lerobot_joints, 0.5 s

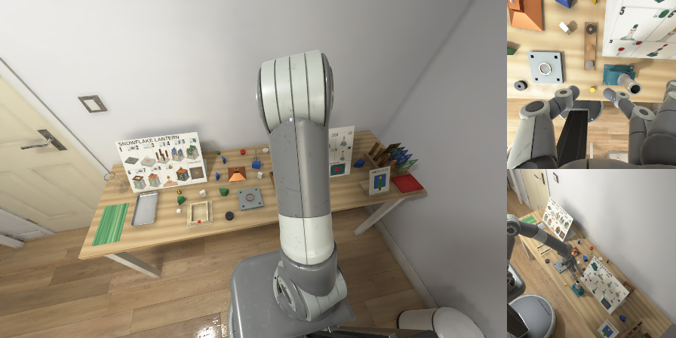R joints -14 26 -36 119 17 43 40, 527 -139 1010, 10 0 -99, -4 -100 0, 42, tips 0 -34 176, 30 125 157, 0 32 178, -30 124 157. Torso joints 832. Camera 15 140 1697, 62 -14 -77, -22 -98 0
{"j1.pos": -13.7, "j2.pos": 25.8, "j3.pos": -36.3, "j4.pos": 119.0, "j5.pos": 17.0, "j6.pos": 43.1, "j7.pos": 39.7, "grip.pos": 28, "thumb_x.pos": 0.0, "thumb_y.pos": -33.9, "thumb_z.pos": 175.9, "index_x.pos": 30.3, "index_y.pos": 124.5, "index_z.pos": 156.9, "middle_x.pos": 0.0, "middle_y.pos": 31.8, "middle_z.pos": 178.1, "ring_x.pos": -30.3, "ring_y.pos": 124.3, "ring_z.pos": 156.9, "t1.pos": 832.5}

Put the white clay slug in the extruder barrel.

{"j1.pos": -15.9, "j2.pos": 20.5, "j3.pos": -28.3, "j4.pos": 123.4, "j5.pos": 17.9, "j6.pos": 37.8, "j7.pos": 28.5, "grip.pos": 28, "thumb_x.pos": 0.0, "thumb_y.pos": -34.5, "thumb_z.pos": 175.8, "index_x.pos": 30.3, "index_y.pos": 124.7, "index_z.pos": 156.7, "middle_x.pos": 0.0, "middle_y.pos": 32.5, "middle_z.pos": 178.0, "ring_x.pos": -30.3, "ring_y.pos": 123.9, "ring_z.pos": 157.4, "t1.pos": 832.5}
